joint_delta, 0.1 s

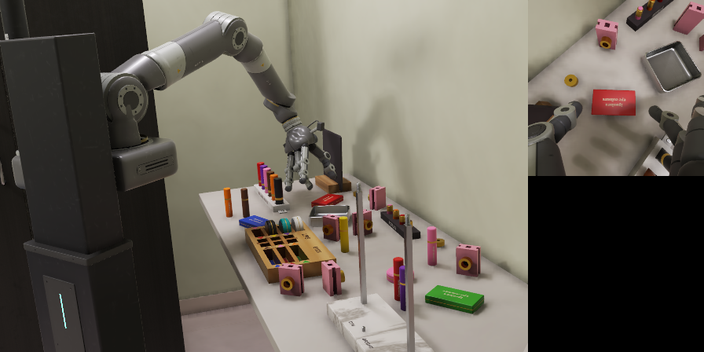R joints 7 67 17 67 -74 75 -168, 738 -105 83, -3 -50 -87, -100 2 2, 110, tips 0 -68 176, 30 123 158, 0 66 178, -30 124 157. Torso joints 825. Base. Camera -909 -1161 593, 77 59 -24, 59 -80 -8

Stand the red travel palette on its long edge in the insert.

R499528496490498473520501t500500500i500502498m500500500r500501499 B500500500
